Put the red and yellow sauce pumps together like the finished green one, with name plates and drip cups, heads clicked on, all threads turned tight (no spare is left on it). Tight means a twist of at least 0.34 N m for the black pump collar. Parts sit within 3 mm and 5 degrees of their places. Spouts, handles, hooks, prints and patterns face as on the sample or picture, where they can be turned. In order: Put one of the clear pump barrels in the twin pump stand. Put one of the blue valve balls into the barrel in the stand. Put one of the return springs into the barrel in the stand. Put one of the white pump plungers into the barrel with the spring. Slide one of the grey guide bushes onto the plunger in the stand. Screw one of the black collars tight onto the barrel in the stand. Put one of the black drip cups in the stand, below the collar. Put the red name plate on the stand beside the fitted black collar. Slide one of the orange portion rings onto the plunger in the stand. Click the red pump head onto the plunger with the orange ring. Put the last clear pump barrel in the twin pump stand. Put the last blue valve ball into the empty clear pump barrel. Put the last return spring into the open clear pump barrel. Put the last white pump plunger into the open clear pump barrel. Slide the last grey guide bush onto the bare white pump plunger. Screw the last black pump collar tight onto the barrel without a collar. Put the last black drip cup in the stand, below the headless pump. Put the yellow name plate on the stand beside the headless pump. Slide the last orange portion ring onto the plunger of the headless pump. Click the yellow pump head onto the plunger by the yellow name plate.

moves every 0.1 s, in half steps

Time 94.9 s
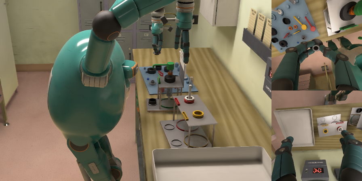C525 R543604548500600500497500600126t500425646i512574647m488574647e477573522 L528650689500600501468501405010t500515645i512487646m488487647e494591755

L514470378498492502500
L514464378498494500500
L514470376498494500500
L518474378498494500500e557464391
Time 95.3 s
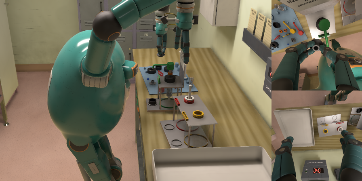C525 R543604548500600500497500600126t500425646i512574647m488574647e478573522 L532643662499600501473500404010t500515645i512487646m488487647e512582734

L522476378498494500500e545466388
L526482379500494498500
L532490381500494500500
L542498382498494500500
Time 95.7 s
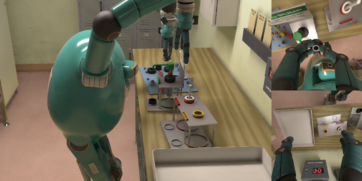C525 R543604548500600500497500600126t500425646i512574647m488574647e478573522 L538639636499600501478501402010t500515645i512487646m488487647e521577708

L553510387498494500500
L562522395498494498500e525524388
L568530402498494498500e519532390
L565534416500496498500
